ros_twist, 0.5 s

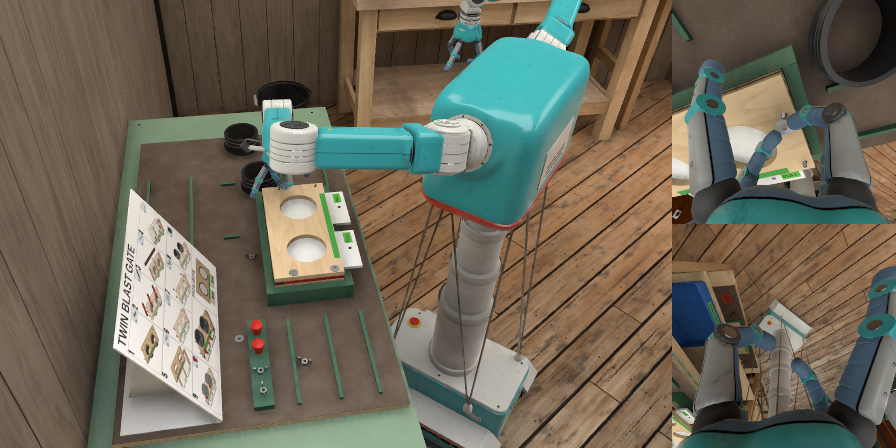R 288 -399 213, 0 0 -100, -99 11 0, 27, tips 0 -20 111, 96 0 108, 0 21 111, -95 0 110. L 465 295 102, 0 0 -100, 93 -38 0, 13, tips 0 14 111, 80 0 120, 0 -13 111, -80 0 120. Base. Camera -357 1322 1135, 40 -63 -67, -84 -55 2

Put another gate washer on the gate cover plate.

right_twist: {linear: {x: 0.000, y: 0.000, z: 0.000}, angular: {x: 0.00, y: 0.00, z: 0.00}}
right_gripper: {position: 0.027}
right_thumb: {thumb_x: 0.000, thumb_y: 0.000, thumb_z: 0.000}
right_index: {index_x: 0.000, index_y: 0.000, index_z: 0.000}
right_middle: {middle_x: 0.000, middle_y: 0.000, middle_z: 0.000}
right_ring: {ring_x: 0.000, ring_y: 0.000, ring_z: 0.000}
left_twist: {linear: {x: 0.000, y: 0.000, z: -0.002}, angular: {x: 0.00, y: 0.00, z: 0.00}}
left_gripper: {position: 0.000}
left_thumb: {thumb_x: 0.000, thumb_y: 0.000, thumb_z: 0.000}
left_index: {index_x: 0.000, index_y: 0.000, index_z: 0.000}
left_middle: {middle_x: 0.000, middle_y: 0.000, middle_z: 0.000}
left_ring: {ring_x: 0.000, ring_y: 0.000, ring_z: 0.000}
cmd_vel: {linear: {x: 0.000, y: 0.000}, angular: {z: 0.000}}
